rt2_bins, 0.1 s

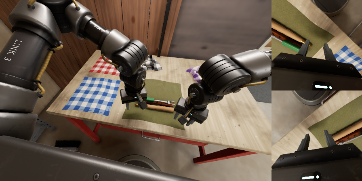R 365 -163 874, 0 0 -100, 37 93 0, 49. L 392 75 883, 0 1 -100, -39 92 0, 48. Base. Camera 126 14 1338, 63 12 -77, 18 -98 0

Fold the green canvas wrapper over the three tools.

0 127 129 125 128 128 140 141 125 130 125 127 128 115 144 128 128 128
